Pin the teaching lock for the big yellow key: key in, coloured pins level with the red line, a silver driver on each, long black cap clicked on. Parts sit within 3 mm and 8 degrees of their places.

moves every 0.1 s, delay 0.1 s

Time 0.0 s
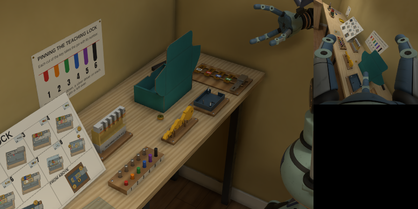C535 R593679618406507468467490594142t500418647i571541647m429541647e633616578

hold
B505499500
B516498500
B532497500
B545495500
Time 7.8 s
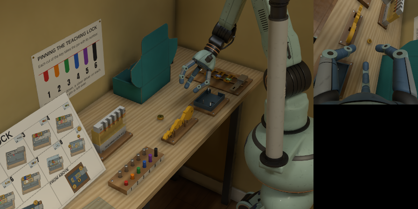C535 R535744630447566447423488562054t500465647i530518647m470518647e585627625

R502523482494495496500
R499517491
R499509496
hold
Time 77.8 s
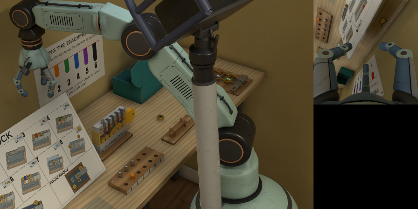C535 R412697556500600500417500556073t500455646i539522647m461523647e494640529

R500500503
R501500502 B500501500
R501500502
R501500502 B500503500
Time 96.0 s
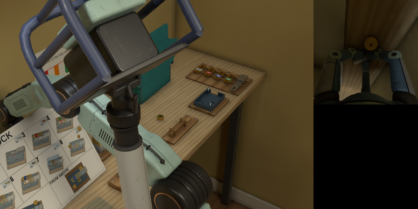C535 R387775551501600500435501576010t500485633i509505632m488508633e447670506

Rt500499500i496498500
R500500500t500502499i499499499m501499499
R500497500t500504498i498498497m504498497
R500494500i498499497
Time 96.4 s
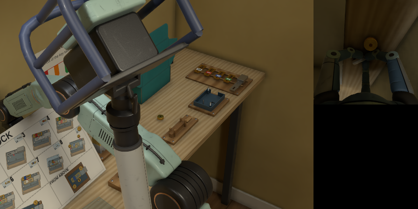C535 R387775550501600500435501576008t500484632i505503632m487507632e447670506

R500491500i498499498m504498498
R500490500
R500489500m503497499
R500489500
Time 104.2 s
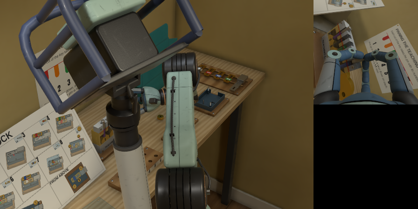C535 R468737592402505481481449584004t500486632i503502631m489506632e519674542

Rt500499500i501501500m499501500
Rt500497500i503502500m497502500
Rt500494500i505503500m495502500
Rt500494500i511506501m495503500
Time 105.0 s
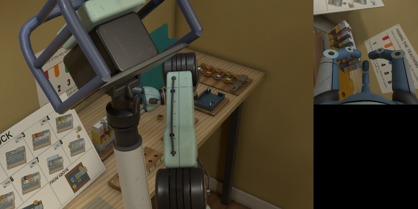C535 R468737592402505481481449584021t500481632i515509632m483509632e519674542

hold
hold
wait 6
R501493500
R503485501
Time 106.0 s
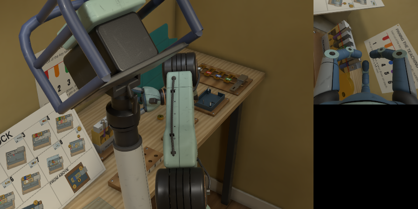C535 R468736592402505481481449584021t500481632i516509632m483509632e519674542

R506479501
R509476502
R512474502
R513475502
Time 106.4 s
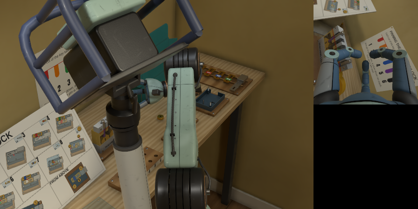C535 R472725592402505482481449584021t500481632i516509632m483509632e521667539

R511482502
R507487502
R503493501
hold
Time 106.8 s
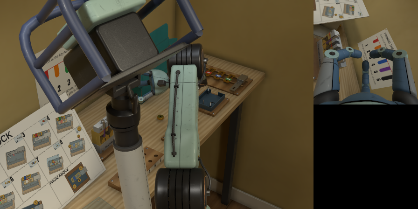C535 R475719593402505481481449584021t500481632i516509632m483509632e522664538

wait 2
Rt500497503i503501503m498502503
Rt500485511i514508511m487508511
Rt500466516i534519517m467520517
Rt500451513i547527512m453527512
Rt500454505i543525504m457525504
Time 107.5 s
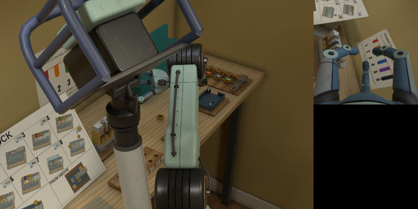C535 R475719593402505481481449584066t500459646i536521647m464521647e522664538

Rt500469498
Rt500484497
hold
hold
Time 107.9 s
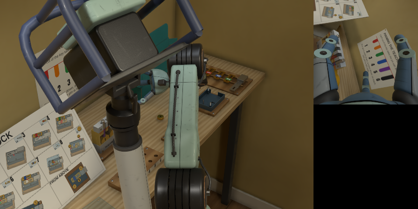C535 R475719593402505481481449584142t500421647i570541647m430541647e522664538

R499500493501498497500t500513500i490494499m510494499
R497500484502496493500
R496500477504493489500m509495499
R495500472506490485500t500506499i492495499m509495499
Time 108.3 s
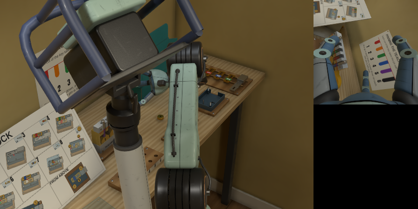C535 R475720590403510479477449583129t500428647i563536648m437536647e521661536

R494500471508488483500t500505500i490494500m510494500
R493500471509486482500t500505500i489494500m511494500
R493500473510485483500t500506500i489494500m511494500
R493500474512485484500t500507500i490494500m511494500
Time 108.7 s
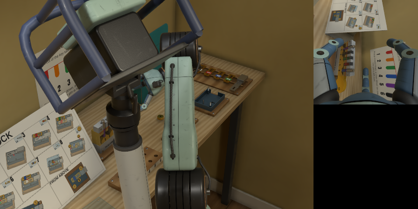C535 R473721577413536466451449571108t500435647i553530647m448530646e516649528

R493500476513485484500t500507500i490494500m511494500
R493499477513484485500t500508500i490494500m511494500
R492500477514484487500t500508500i490494500m510494500
R492501478514484488500t500509500i490494500m510494500
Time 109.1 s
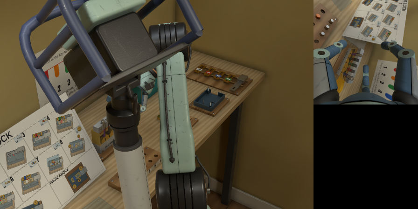C535 R470721565436564457424452543081t500445647i540523647m461523646e507637516

R492500478515483489500t500509500i489494500m510494500
R492500479515483490500t500511500i489494500m510494500
R492501479515483491500t500512500i489494500m510494500
R491501479515483492500t500512500i489494500m510494500
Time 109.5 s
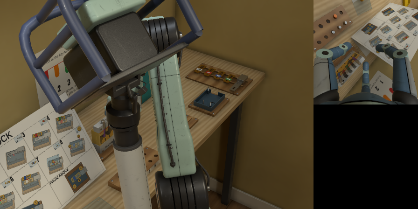C535 R468722556456580460410458516059t500455647i529517647m471517647e502630506

R491501479516483493500t500512500i495497500m504497500
R491501479516482494500t500513500i495497500m504497500
R491502479515482495500t500513500i497498500m503498500
R491502478515482496500t500503499i494497498m506497498
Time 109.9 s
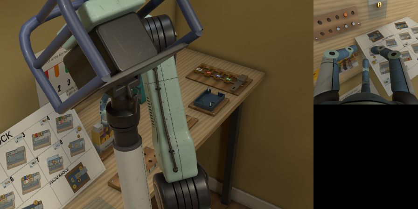C535 R464723547474592471407468482036t500470647i521512647m479512647e498623492

R491502478516482497500t500510495i483490492m517490492
R491502478516481497500t500505498i494497498m505497498
R490503477515481498500t500514496i488493494m512493494
R489503477515481499500t500517493i485491490m515492490
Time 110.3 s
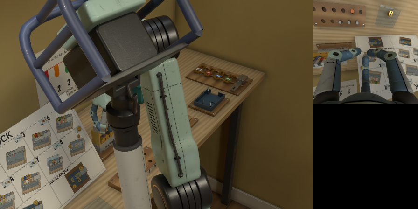C535 R460725537486599491417483447011t500481644i509505643m490505643e500617475

R489503475515481500500t500497503i509505504m492505504
R489503474514482500500
R489504474512484500500
R489504476510487501500
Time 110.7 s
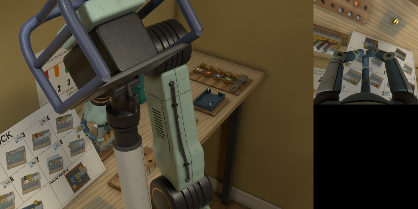C535 R456726528487599507433497426012t500484645i512506644m488506644e504615465

R491503481505492501500
R493502486
R496501493500500500500
hold
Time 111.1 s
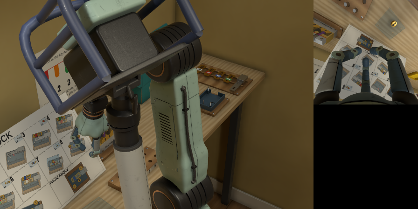C535 R452728520485598515443504418024t500480647i518510647m483510646e508614460

hold
hold
hold
B500498500
B500496500
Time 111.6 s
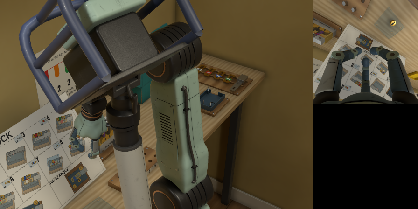C535 R452728519485598515443504418024t500480647i518510647m483510646e508614460

B500493500
B500491500
B499489500
B499487500
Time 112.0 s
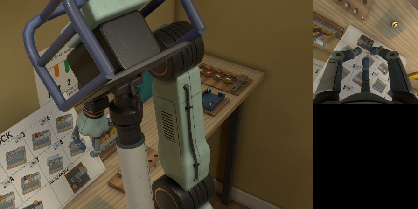C535 R453728522485598515443504418024t500480647i518510647m483510646e510614463

B499485500
B500483500
B500481500
B499479500
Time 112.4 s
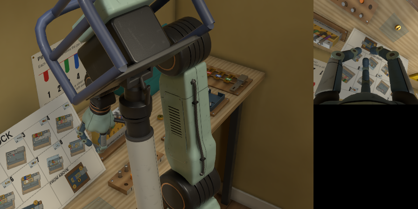C535 R458728527485598515443504418024t500480647i518510647m483510646e515614469

B499477500
B499475500
B499474500
B499472500
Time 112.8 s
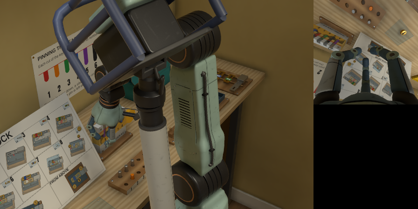C535 R464728535485598515443504418024t500480647i518510647m483510646e521614478

B499470500
B499469500
B499467500
B498466500
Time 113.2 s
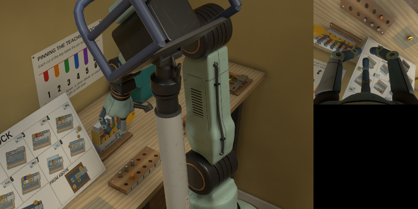C535 R471728545485598515443504418024t500480647i518510647m483510646e528614486

B498465500
R500500499 B499464500
B499463500
B499462500
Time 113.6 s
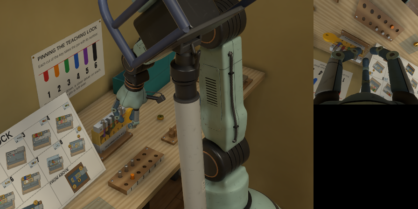C535 R481728557485598515443504418024t500480647i518510647m483510646e537614498

B498462500
B498462500
B499460500
B499460500
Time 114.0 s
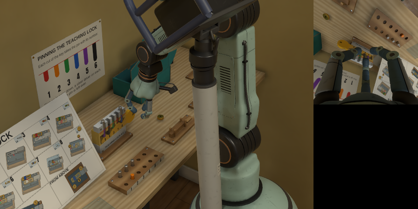C535 R491728570485598515443504418024t500480647i518510647m483510646e547614511

B498459500
B498460500
B499460500
B499461500
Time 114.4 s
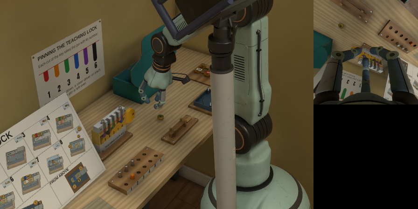C535 R502728584485598515443504418024t500480647i518510647m483510646e558614525

B499461500
B498460500
B498461500
B498463500
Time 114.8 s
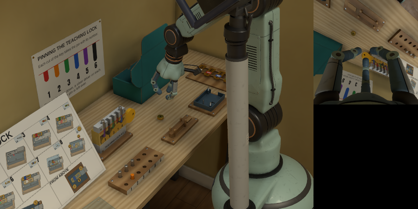C535 R513728598485598515443504418024t500480647i518510647m483510646e569614539

B499463500
B499463500
B499465500
B499466500
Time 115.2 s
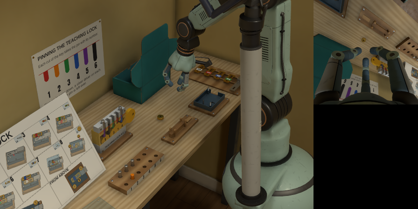C535 R523728611485598515443504418024t500480647i518510647m483510646e579614552

B499467500
B499468500
B499469500
B498471500
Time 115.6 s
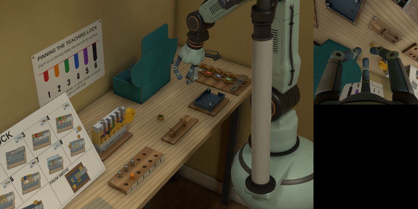C535 R533728624485598515443504418024t500480647i518510647m483510646e590614566

B498472500
B499474500
B500476500
B500479500
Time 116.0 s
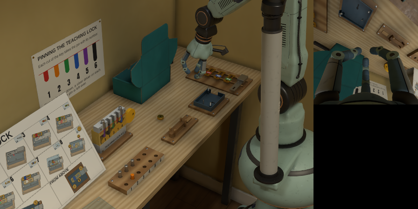C535 R540728632485598515443504418024t500480647i518510647m483510646e596614573

B499480500
B499482500
B499484500
B499486500
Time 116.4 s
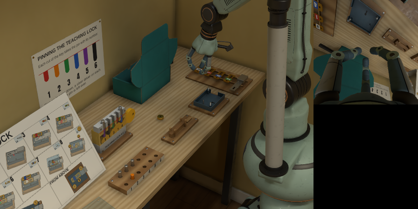C535 R546728640485598515443503418024t500480647i518510647m483510646e602614581

B500488500
B500491500
B500493500
B500495500
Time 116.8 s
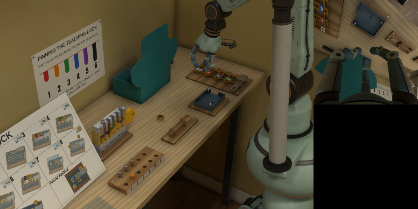C535 R548728643485598515443503418024t500480647i518510647m483510646e604614584

B500497500
hold
hold
R495501493
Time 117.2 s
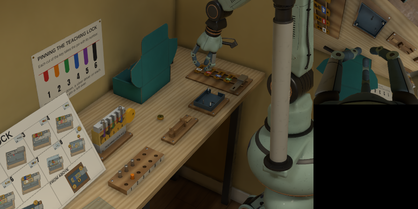C535 R549728644485598515443503418024t500480647i518510647m483510646e605614585

R490503485
R483504475
R478505468499500499500
R474506463498500498500
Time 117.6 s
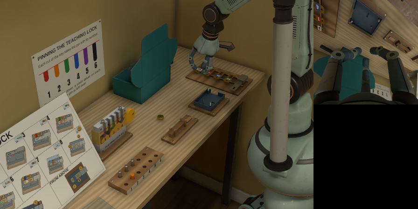C535 R545729638485598515443504418024t500480647i518510647m483510646e606614585

R471507459497500498500
R470507457497500498500
R471507458497499498500
R471508458497499498500
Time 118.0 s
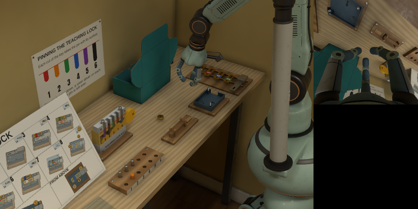C535 R533732621489599513443504418024t500480647i518510647m483510646e601615588

R470508457496500498500
R470507458496500498500
R471507458496500498500
R470508457496500498500
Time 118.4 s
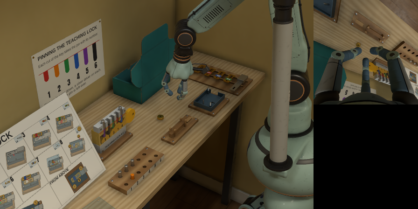C535 R520735603492599509443503418024t500480647i518510647m483510646e590617589

R471508458496500497500
R471508458497500497500
R471508458497499498500
R470508458497499498500
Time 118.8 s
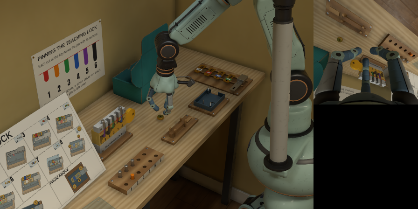C535 R507738584497600505443502418024t500480647i518510647m483510646e576621586

R471508458497500498500
R471509458497500499500
R471510458
R472514459498500500500
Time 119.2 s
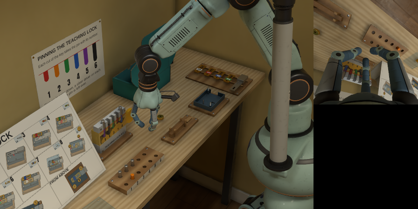C535 R494742566500600501444501417024t500480647i518510647m483510646e563628580

R474518462
R481525473
R489529483
R495524493
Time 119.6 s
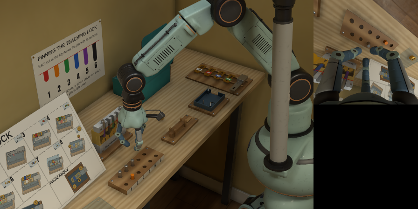C535 R483750550501600500444501417024t500480647i518510647m483510646e551638572

R499517499
R500509501
hold
hold
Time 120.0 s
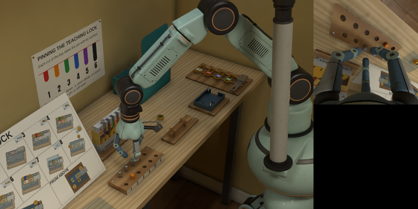C535 R482758548500600500444500417024t500480647i518510647m483510646e547642570

R500500500
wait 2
R500506500
R500512501501500500500
R500514501
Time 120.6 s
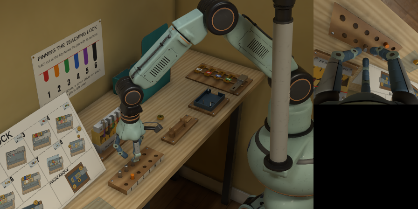C535 R482759548500600500444500417024t500480647i518510647m483510646e546643570

R500513500t500506500i496498500m504498500
R501509500
Rt500506500i495497500m504498500
R500500501t500506500i495497500m504497500
